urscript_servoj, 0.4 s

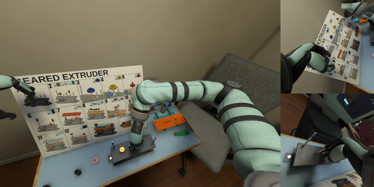R joints 83 63 -66 124 144 -88 -45, 355 -108 70, -1 0 -100, -80 59 1, 2, tips 12 32 104, 21 50 105, 5 45 105. L joints 108 90 -62 130 119 -74 51, 463 160 254, 1 0 -100, -76 65 -1, 28, tips 13 -19 104, 20 -60 106, 5 -60 105. Torso joints 120. Base. Head -21 29. Camera 236 -33 483, 63 -32 -71, -35 -93 11
servoj([1.4459, 1.1036, -1.1486, 2.1565, 2.5167, -1.5337, -0.7901]) # right
rq_move(247) # right
set_thumb([0.012, 0.032, 0.104]) # right
set_index([0.021, 0.050, 0.105]) # right
set_middle([0.005, 0.045, 0.105]) # right
servoj([1.8882, 1.5704, -1.0891, 2.2679, 2.0794, -1.3003, 0.8951]) # left
rq_move(167) # left
set_thumb([0.013, -0.019, 0.104]) # left
set_index([0.020, -0.060, 0.106]) # left
set_middle([0.005, -0.060, 0.105]) # left
set_torso([0.120])
set_base([0.000, 0.000, 0.0000])
set_head([-0.3730, 0.5093])

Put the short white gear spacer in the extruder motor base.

servoj([1.4317, 1.0964, -1.1531, 2.1522, 2.4971, -1.5277, -0.7965]) # right
rq_move(255) # right
set_thumb([0.015, 0.043, 0.100]) # right
set_index([0.018, 0.039, 0.102]) # right
rq_move(166) # left
